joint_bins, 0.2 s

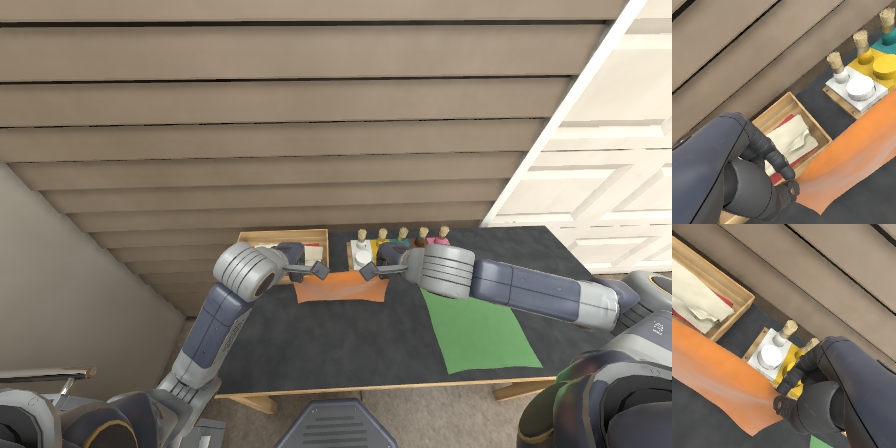R joints 56 75 -94 132 41 -80 74, 400 -127 191, 2 9 -100, 100 7 3, 0, tips 14 48 123, 16 62 124, 7 45 63, -10 43 56, -22 42 51. L joints 23 26 -53 126 8 -104 32, 413 72 186, 2 -9 -100, -99 13 -3, 0, tips 15 -37 124, 17 -52 124, 7 -45 62, -10 -43 56, -22 -42 51. Torso joints 609. Base. Camera 114 -4 671, 70 -3 -72, -4 -100 0

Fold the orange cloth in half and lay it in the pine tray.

93 130 137 114 126 114 143 0 128 128 128 128 128 128 128 128 128 128 128 128 128 128 128 146 130 141 128 145 130 108 0 128 128 128 128 128 128 128 128 128 128 128 128 128 128 128 128 128 128 128
